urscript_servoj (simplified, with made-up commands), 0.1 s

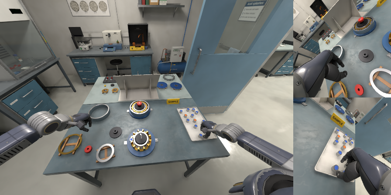R joints 93 77 -115 100 49 -35 36, 435 -419 60, 1 0 -100, 99 -13 1, 19, tips 15 23 124, 15 71 126, 6 43 74, -10 40 66, -21 39 59. L joints 83 83 -97 111 66 -51 25, 461 310 173, 0 0 -100, -99 17 0, 6, tips 15 -32 125, 16 -62 125, 6 -44 74, -10 -40 66, -22 -39 60. Torso joints 662. Base. Camera 117 -7 682, 75 -6 -65, -8 -100 0
right: servoj([1.6156, 1.3374, -2.0084, 1.7384, 0.8494, -0.6116, 0.6270])
right: rq_move(205)
right: set_thumb([0.015, 0.023, 0.124])
right: set_index([0.015, 0.071, 0.126])
right: set_middle([0.006, 0.043, 0.074])
right: set_ring([-0.010, 0.040, 0.066])
right: set_little([-0.021, 0.039, 0.059])
left: servoj([1.4431, 1.4509, -1.6957, 1.9405, 1.1548, -0.8985, 0.4407])
left: rq_move(240)
left: set_thumb([0.015, -0.032, 0.125])
left: set_index([0.016, -0.062, 0.125])
left: set_middle([0.006, -0.044, 0.074])
left: set_ring([-0.010, -0.040, 0.066])
left: set_little([-0.022, -0.039, 0.060])
set_torso([0.662])
set_base([0.000, 0.000, 0.0000])

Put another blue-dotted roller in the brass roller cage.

right: servoj([1.6153, 1.2841, -2.0273, 1.7104, 0.7947, -0.6007, 0.6339])
right: rq_move(221)
right: set_thumb([0.015, 0.027, 0.124])
right: set_index([0.015, 0.065, 0.125])
right: set_little([-0.022, 0.039, 0.059])
left: rq_move(241)
left: set_thumb([0.015, -0.032, 0.124])
left: set_index([0.015, -0.061, 0.125])
set_base([0.000, 0.000, 0.0003])
